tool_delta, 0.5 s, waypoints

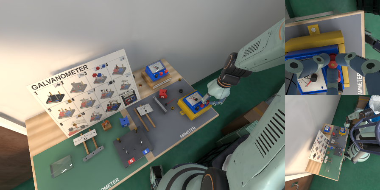R 333 585 331, 0 100 0, -15 0 -99, 11, tips 0 -13 147, 11 7 146, -12 7 147. Base. Camera 677, 0 85 53, 100 0 0

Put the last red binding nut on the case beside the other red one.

R500501501499500502511t500494500i505503500m495504500
